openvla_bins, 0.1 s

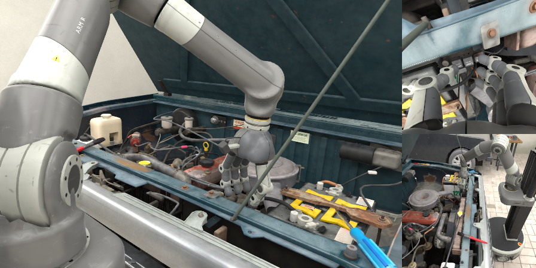R 113 150 730, -10 94 33, -50 -34 80, 40, tips 0 -36 178, 30 28 178, 0 28 178, -30 28 178. Camera 1228, 4 -97 -25

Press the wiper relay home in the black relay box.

128 123 127 123 118 130 75 128 130 127 128 130 128 128 131 128 128 130 128
